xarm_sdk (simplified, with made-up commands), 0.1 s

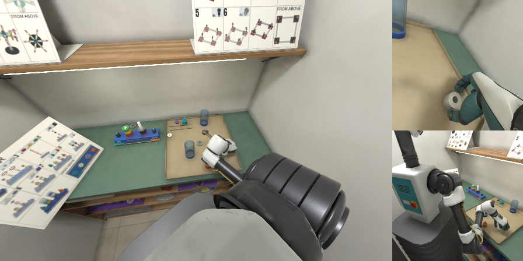R 265 -431 43, -1 0 -100, 4 -100 0, 50, tips 15 14 125, 24 79 126, 6 79 125, -10 40 66, -21 39 59. Base. Head -38 50. Camera 50 -52 720, 51 -39 -77, -62 -79 0
arm.set_servo_cartesian([265.5, -430.6, 42.8, 179.9, 0.3, 2.1])
arm.set_gripper_position(447)
arm.move_thumb(15.2, 13.8, 124.6)
arm.move_index(23.9, 79.5, 125.6)
arm.move_middle(6.5, 79.1, 125.2)
arm.move_ring(-9.9, 40.1, 65.9)
arm.move_little(-21.3, 39.2, 59.4)
base.move(0.0, 0.0, 0.0)
head.move(-38.1, 50.0)

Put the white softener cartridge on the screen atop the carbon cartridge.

arm.set_servo_cartesian([265.5, -430.9, 31.9, 179.8, 0.2, 2.0])
arm.set_gripper_position(450)
arm.move_thumb(14.4, 13.9, 124.6)
arm.move_index(23.8, 79.7, 125.6)
arm.move_ring(-9.9, 40.0, 65.6)
arm.move_little(-21.1, 39.3, 59.4)
base.move(0.1, 0.1, 0.0)
